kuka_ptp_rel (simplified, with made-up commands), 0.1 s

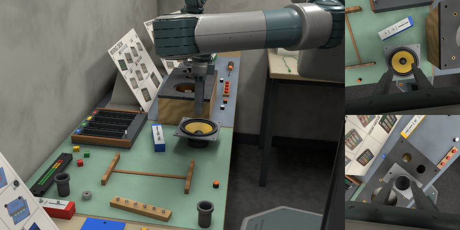R joints 105 33 -111 112 -83 74 125, 557 -142 975, 0 0 -100, -77 -64 0, 56. L joints 92 46 -103 136 82 -81 -79, 426 196 924, 0 0 -100, 18 -98 0, 56. Torso joints 725. Base. Camera 97 1354 1451, 31 -85 -42, -94 -35 1

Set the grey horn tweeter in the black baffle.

R: PTP_REL {A1 -0.75, A2 -0.14, A3 -0.27, A4 -0.09, A5 -0.81, A6 -0.45, A7 0.24}
R: GRIP(45.5)
